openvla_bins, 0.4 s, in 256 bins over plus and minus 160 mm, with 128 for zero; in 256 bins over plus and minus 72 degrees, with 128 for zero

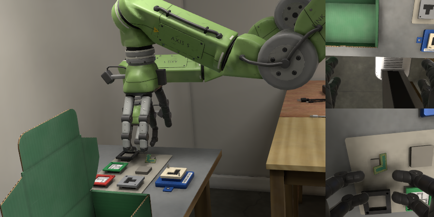R -60 127 1293, 10 96 26, -40 28 -88, 37, tips 18 -28 131, 18 25 131, -18 25 131, -18 -25 131. L -29 51 890, 9 96 26, 33 -28 90, 126, tips 18 74 147, 18 -74 147, -18 -74 147, -18 74 147. Base. Camera 495, -9 -96 -26

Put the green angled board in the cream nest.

128 129 126 129 140 131 73 128 128 128 128 129 128 128 129 128 128 126 128 128 128 128 128 128 128 255 128 128 128 128 128 128 128 128 128 128 128 128 128 128 128
